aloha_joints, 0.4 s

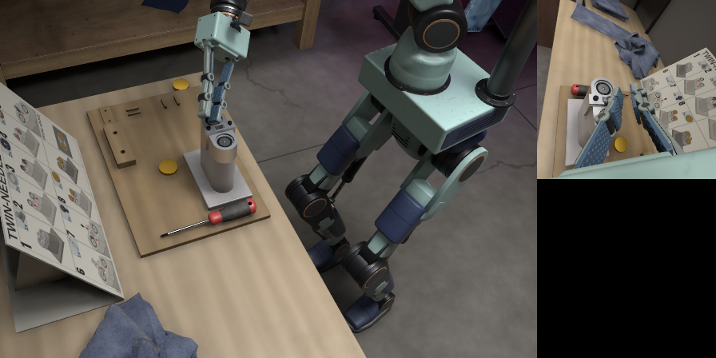R joints 34 31 -7 118 77 72 -14, 513 -81 1007, 57 69 -44, 73 -17 66, 16. Torso joints 343. Camera 959 657 1851, -41 -49 -77, -83 55 9
[0.595, 0.536, -0.129, 2.055, 1.341, 1.249, -0.245, 0.12, 0.343]

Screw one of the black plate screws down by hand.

[0.514, 0.403, -0.117, 2.023, 1.135, 1.063, -0.813, 0.12, 0.343]
